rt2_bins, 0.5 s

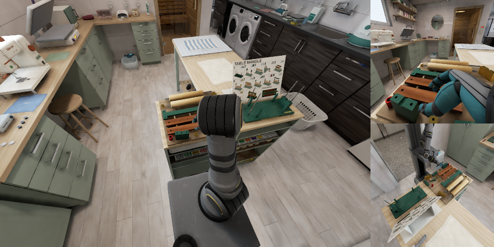R 422 -14 122, 5 71 -71, 100 -7 0, 41, tips 13 13 104, 17 66 106, 3 66 106. Base. Head -13 52. Camera 13 142 684, 60 -14 -79, -23 -97 0

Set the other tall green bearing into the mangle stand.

0 142 174 118 128 128 128 125 128 128 128 128 128 128 128 128 128 128 128 128 128 128
